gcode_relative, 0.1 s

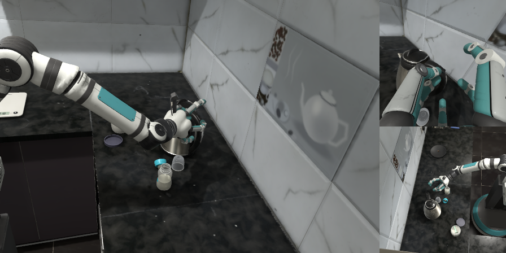R 144 -750 242, 65 -73 -21, -67 -42 -62, 78, tips 0 -19 146, 73 -24 147, 26 35 147, -47 64 146, -12 -4 147. Camera -779 -377 854, 78 -31 -55, -29 -95 12

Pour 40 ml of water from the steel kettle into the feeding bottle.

G91 G1 X0.2 Y0.3 Z-9.0 A0.0 B0.0 C0.0 S78.5
